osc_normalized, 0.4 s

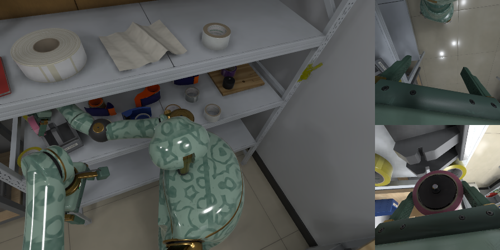R 696 -299 162, 45 32 -83, -58 81 0, 98. L 340 77 343, 0 0 -100, 0 100 0, 110. Base. Camera 92 254 952, -7 -58 -82, -100 4 6

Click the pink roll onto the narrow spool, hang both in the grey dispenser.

[0.013, -0.075, -0.025, -0.005, 0.013, -0.015, -0.60, 0.000, 0.000, 0.000, 0.000, 0.000, 0.000, -1.00, -0.002, 0.000, -0.001]
